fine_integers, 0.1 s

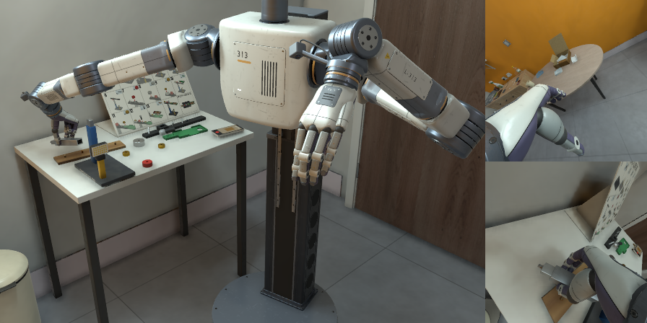R 155 -823 58, 13 -4 -99, -99 -12 -12, 24, tips 15 27 124, 23 66 125, 5 66 125, -9 41 57, -21 40 52. L 520 347 433, 0 0 -100, -100 0 0, 96, tips 15 12 123, 21 -106 124, 4 -106 125, -13 -107 122, -28 -104 102. Base. Camera 1275 678 841, -76 -48 -45, -54 84 0
15455,-82300,5848,-23059,20445,-1871,2407,1523,2650,12399,2266,6556,12498,546,6558,12491,-941,4058,5736,-2114,4002,5213,51963,34666,43313,-22221,22206,0,9600,1508,1203,12308,2108,-10567,12423,400,-10620,12530,-1251,-10691,12154,-2811,-10438,10221,0,0,0

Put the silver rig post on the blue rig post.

15996,-81741,7062,-22743,20677,-2739,918,1797,5546,11342,2166,5109,12050,557,5163,11862,-1041,4158,5636,-2085,4024,5201,51962,34715,43292,-22225,22208,-4,9600,1508,1203,12308,2108,-10566,12423,400,-10620,12530,-1251,-10691,12154,-2811,-10438,10221,5,14,-2
